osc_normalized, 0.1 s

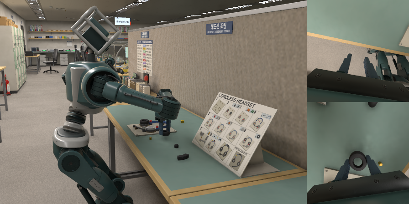R 400 -84 38, 0 0 -100, -87 -50 0, 48. L 202 449 182, 0 0 -100, -1 -100 0, 37. Base. Camera -121 -1472 517, 30 93 -21, 95 -31 0

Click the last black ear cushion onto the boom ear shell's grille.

[-0.026, 0.079, 0.070, 0.002, 0.005, 0.071, 0.31, 0.000, 0.000, 0.000, 0.000, 0.000, 0.000, 0.32, 0.000, 0.000, 0.000]
